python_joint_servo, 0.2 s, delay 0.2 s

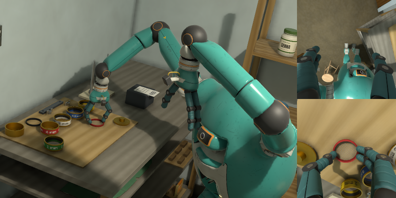R joints 64 126 -80 111 111 -50 8, 293 -575 830, 0 -1 -100, 98 -20 0, 48, tips 0 -33 145, 12 32 146, -12 32 146. L joints 140 60 -67 90 -57 115 -18, 423 121 1205, 0 0 -100, 0 -100 0, 126, tips 0 75 145, 12 -74 147, -12 -74 147. Torso joints 411. Base. Camera 1266 1095 1774, -55 -74 -39, -83 54 15
right.servo_j([1.116, 2.199, -1.405, 1.932, 1.938, -0.873, 0.146])
right.gripper.move(0.048)
right.move_thumb(0.000, -0.033, 0.145)
right.move_index(0.012, 0.032, 0.146)
right.move_middle(-0.012, 0.032, 0.146)
left.servo_j([2.445, 1.047, -1.163, 1.570, -0.993, 2.007, -0.320])
left.gripper.move(0.126)
left.move_thumb(0.000, 0.075, 0.145)
left.move_index(0.012, -0.074, 0.147)
left.move_middle(-0.012, -0.074, 0.147)
torso.move(0.411)
base.move(0.000, 0.000, 0.000)

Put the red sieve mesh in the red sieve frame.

right.servo_j([1.136, 2.245, -1.366, 1.938, 1.975, -0.941, 0.123])
right.gripper.move(0.033)
right.move_thumb(0.000, -0.028, 0.144)
right.move_index(0.012, 0.027, 0.146)
right.move_middle(-0.012, 0.028, 0.146)
left.servo_j([2.445, 1.049, -1.162, 1.572, -0.993, 2.007, -0.319])
